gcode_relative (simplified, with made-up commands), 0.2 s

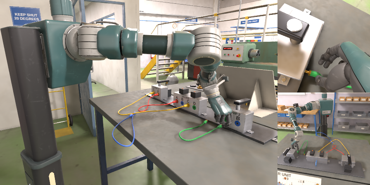R 562 -443 48, 30 12 -94, -40 -88 -25, 24, tips 15 27 124, 24 66 125, 6 67 125, -10 40 66, -21 39 59. Base. Camera -296 -661 415, 73 63 -26, 65 -76 -2

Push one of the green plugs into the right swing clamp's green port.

G91 G1 X3.4 Y3.9 Z-1.1 A-3.8 B3.1 C3.3 S24.2
